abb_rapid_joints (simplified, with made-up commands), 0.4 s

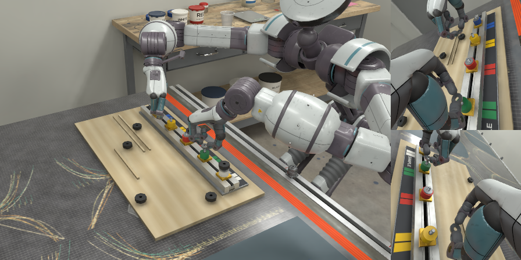R joints 122 51 -73 109 92 -64 -2, 734 -101 98, 4 4 -100, 51 86 5, 7, tips 24 38 133, 27 74 136, 9 55 79. L joints 121 56 -72 115 94 -63 -3, 699 127 89, 3 -4 -100, -49 87 -5, 7, tips 24 -37 134, 27 -73 136, 9 -56 79. Torso joints 268. Base. Camera 1296 1041 806, -45 -73 -52, -85 52 1
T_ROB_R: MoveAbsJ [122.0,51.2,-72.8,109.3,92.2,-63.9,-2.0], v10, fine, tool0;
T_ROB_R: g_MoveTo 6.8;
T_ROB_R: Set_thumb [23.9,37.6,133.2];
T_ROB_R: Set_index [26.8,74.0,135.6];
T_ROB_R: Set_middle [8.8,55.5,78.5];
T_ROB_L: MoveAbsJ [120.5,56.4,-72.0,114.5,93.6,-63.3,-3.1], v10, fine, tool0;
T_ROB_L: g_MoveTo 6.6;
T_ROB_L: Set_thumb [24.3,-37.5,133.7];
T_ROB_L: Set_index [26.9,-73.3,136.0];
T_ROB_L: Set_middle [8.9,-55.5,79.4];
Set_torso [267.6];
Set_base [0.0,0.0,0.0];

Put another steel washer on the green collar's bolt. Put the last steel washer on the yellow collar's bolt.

T_ROB_R: MoveAbsJ [121.3,53.4,-73.2,114.9,91.1,-63.0,1.8], v100, fine, tool0;
T_ROB_R: g_MoveTo 0.0;
T_ROB_R: Set_thumb [25.1,43.2,131.1];
T_ROB_R: Set_index [27.7,68.9,133.3];
T_ROB_L: MoveAbsJ [120.4,56.2,-72.1,114.2,93.9,-63.5,-3.3], v10, fine, tool0;
T_ROB_L: g_MoveTo 0.0;
T_ROB_L: Set_thumb [24.3,-40.4,131.7];
T_ROB_L: Set_index [26.9,-70.3,134.0];
T_ROB_L: Set_middle [8.9,-54.6,83.0];
Set_torso [268.9];
